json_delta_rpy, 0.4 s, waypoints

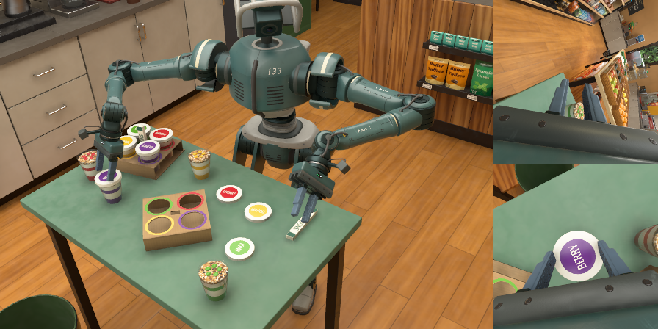R 483 -402 118, 33 -17 -93, -44 -90 1, 69. L 589 306 237, 91 -1 -42, 31 -66 69, 24. Base. Camera 1454 597 1048, -73 -36 -58, -40 91 -6

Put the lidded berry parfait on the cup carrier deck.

{"right": {"position": {"x": -0.9, "y": 0.5, "z": 3.0}, "rotation": {"roll": -0.1, "pitch": 0.0, "yaw": 0.0}, "grip": 0.91}, "left": {"position": {"x": -0.8, "y": 0.5, "z": 0.8}, "rotation": {"roll": 0.0, "pitch": -0.1, "yaw": 0.0}}, "base": {"forward": -0.1, "left": 0.2, "turn_left": 0.0}}
